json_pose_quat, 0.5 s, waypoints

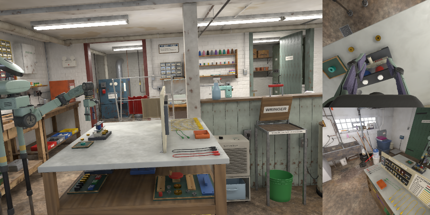R 687 69 1007, 0 0 -100, 45 89 0, 55. Base. Camera 1144 -1887 1316, 5 99 -13, 100 -6 -6
{"arm": {"position": [0.687, 0.069, 1.007], "rotation": [0.001, -0.232, -0.973, 0.001], "gripper": 0.055}, "base": [0.000, 0.000, 0.000]}

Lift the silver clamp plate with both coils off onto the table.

{"arm": {"position": [0.752, 0.023, 1.013], "rotation": [-0.001, -0.693, -0.721, 0.001]}}
